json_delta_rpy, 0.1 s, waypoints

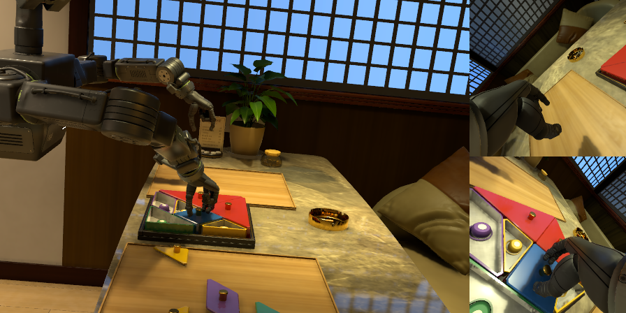R 486 0 60, -1 1 -100, 69 72 0, 41, tips 13 11 104, 20 64 105, 5 65 105, -9 33 54, -19 34 48. L 471 381 201, 10 0 -99, -99 0 -10, 25, tips 12 -13 104, 13 -66 105, 5 -37 62, -8 -34 55, -18 -33 50. Base. Camera 504 -1380 539, 4 97 -23, 99 -2 10

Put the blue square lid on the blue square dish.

{"right": {"position": {"x": -0.2, "y": 0.1, "z": -0.3}, "rotation": {"roll": -0.1, "pitch": 0.2, "yaw": 0.0}, "grip": 0.48, "thumb": {"thumb_x": 0.1, "thumb_y": 2.5, "thumb_z": -0.2}, "middle": {"middle_x": 0.0, "middle_y": 0.2, "middle_z": 0.2}, "ring": {"ring_x": 0.0, "ring_y": 0.3, "ring_z": 0.6}, "little": {"little_x": 0.6, "little_y": 0.0, "little_z": 0.5}}, "left": {"position": {"x": 0.2, "y": 0.2, "z": -0.2}, "thumb": {"thumb_x": 0.2, "thumb_y": -0.3, "thumb_z": 0.0}, "index": {"index_x": 0.1, "index_y": -0.4, "index_z": 0.0}, "middle": {"middle_x": 0.0, "middle_y": 0.0, "middle_z": -0.5}, "little": {"little_x": 0.1, "little_y": 0.0, "little_z": 0.1}}, "base": {"forward": -0.3, "left": -0.7, "turn_left": 0.0}}
